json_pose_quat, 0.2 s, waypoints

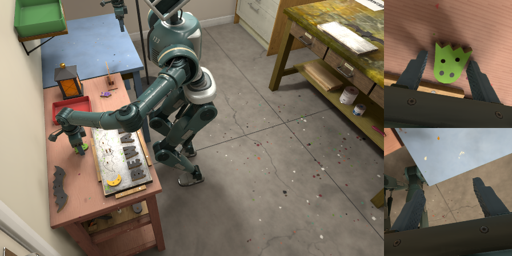R 285 -389 228, 0 0 -100, -1 -100 0, 70. L 535 313 15, 0 -1 -100, 23 -97 1, 58. Base. Camera 190 1178 1027, -14 -65 -74, -98 20 1
{"right": {"position": [0.285, -0.389, 0.228], "rotation": [0.001, -1.000, 0.003, 0.002], "gripper": 0.070}, "left": {"position": [0.535, 0.313, 0.015], "rotation": [0.005, 0.993, 0.118, 0.000], "gripper": 0.058}, "base": [0.000, 0.000, 0.000]}

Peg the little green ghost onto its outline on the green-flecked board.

{"left": {"position": [0.535, 0.312, 0.015], "rotation": [0.005, 0.994, 0.114, 0.000], "gripper": 0.018}}
